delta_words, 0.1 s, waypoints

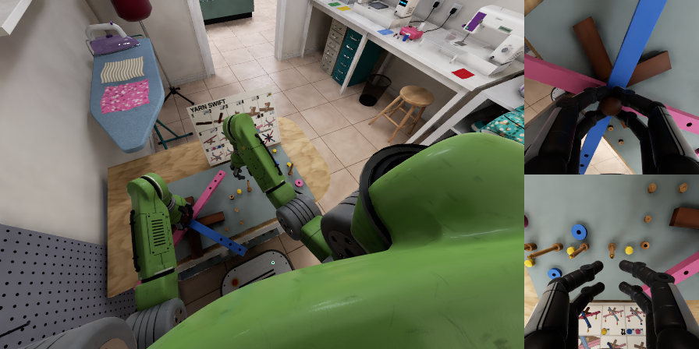R -69 627 387, 0 100 1, -90 0 -43, 22, tips 18 -19 147, 18 19 146, -18 19 146, -18 -19 146. L -298 666 198, 0 100 0, 11 0 99, 1, tips 19 7 145, 18 -10 146, -18 -12 146, -18 10 145. Base. Camera 777, 0 86 51, 100 0 0

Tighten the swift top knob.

R down 1 away 1 open 1t500500500i500500500m500500500r500500500 L away 2 cw 40 close 1t499494497i500512494m500512495r500490496 B500500500
